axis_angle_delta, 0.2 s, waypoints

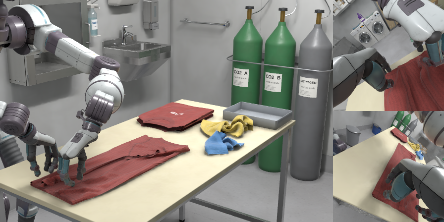R 634 -245 65, 0 -2 -100, 0 100 -2, 26, tips 22 35 153, 30 81 154, 6 81 154. L 786 -235 69, 0 1 -100, 0 100 1, 27, tips 21 -34 153, 30 -82 154, 6 -82 154. Base. Camera 1918 -1256 764, -56 77 -29, 81 59 0

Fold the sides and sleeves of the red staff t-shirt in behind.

right position: 0.0 0.0 0.0; gripper: 2.6; thumb: 0.0 0.0 0.0; index: 0.0 -0.1 0.0; middle: 0.0 0.0 0.0
left position: -0.2 -1.1 -0.2; rotation: -0.33 -0.94 0.01 0.3; gripper: 2.8; thumb: 0.0 0.0 0.0; index: 0.0 0.0 0.0; middle: 0.0 0.0 0.0
